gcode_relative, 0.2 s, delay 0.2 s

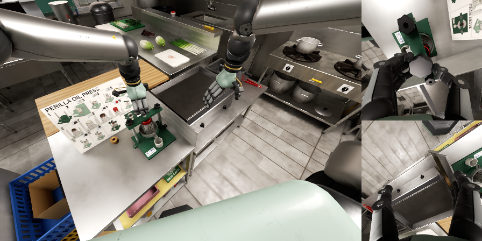R 515 -302 332, 0 0 -100, 0 100 0, 126, tips 0 -75 145, 23 74 147, 0 74 147, -23 74 147. L 624 60 258, 0 1 -100, 100 7 0, 48, tips 0 31 145, 23 -25 145, 0 -34 147, -23 -26 146. Base. Camera 132 -19 726, 61 -15 -78, -24 -97 0

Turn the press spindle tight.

T2 G91 G1 X-0.8 Y-0.2 Z-0.1 A0.1 B-0.3 C-24.1 S32.6
